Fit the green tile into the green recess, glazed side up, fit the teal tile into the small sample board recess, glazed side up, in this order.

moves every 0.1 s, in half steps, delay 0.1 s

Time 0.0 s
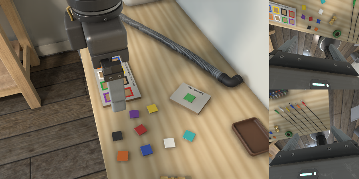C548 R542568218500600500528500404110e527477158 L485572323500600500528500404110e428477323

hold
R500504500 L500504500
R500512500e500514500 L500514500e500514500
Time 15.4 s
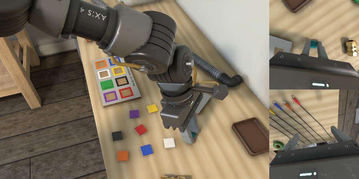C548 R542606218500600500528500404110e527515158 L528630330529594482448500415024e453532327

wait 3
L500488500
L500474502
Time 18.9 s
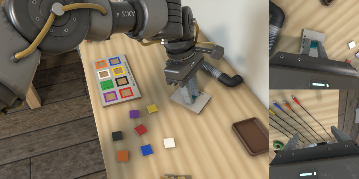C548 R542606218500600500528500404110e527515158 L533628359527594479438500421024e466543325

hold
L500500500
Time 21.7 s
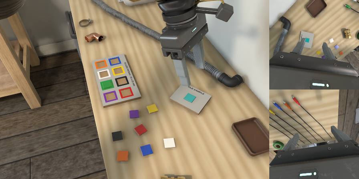C548 R542606218500600500528500404110e527515158 L529600352527594479438500421060e457523321

hold
hold
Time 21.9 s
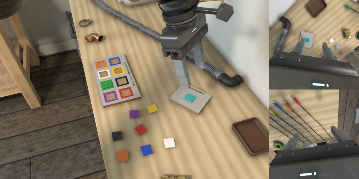C548 R542606218500600500528500404110e527515158 L529600352527594479438500421060e457523321

hold
hold
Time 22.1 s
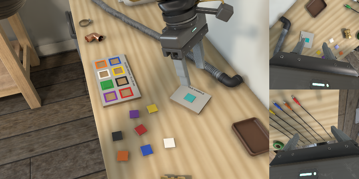C548 R542606218500600500528500404110e527515158 L529600352527594479438500421060e457523321

done
